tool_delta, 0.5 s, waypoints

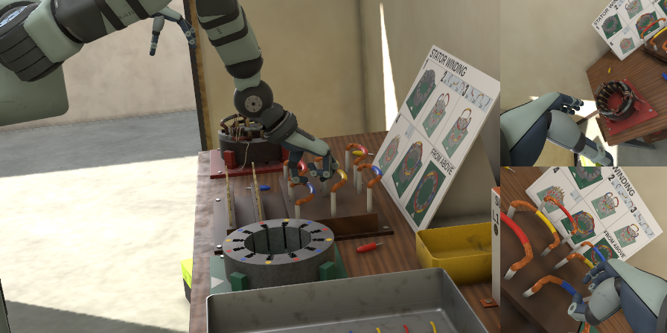R 69 484 1350, -1 100 1, 100 1 5, 11, tips 14 23 91, 14 56 91, 5 37 62, -9 34 56. L -208 276 1791, 1 100 0, -93 1 -37, 81, tips 13 10 103, 18 -89 104, 3 -89 105, -11 -90 102. Base. Camera 574, -3 31 95, 99 10 0

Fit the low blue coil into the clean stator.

R499500519500500500501t500501500i500500500m500500500r500500499 L500500500 B500500500
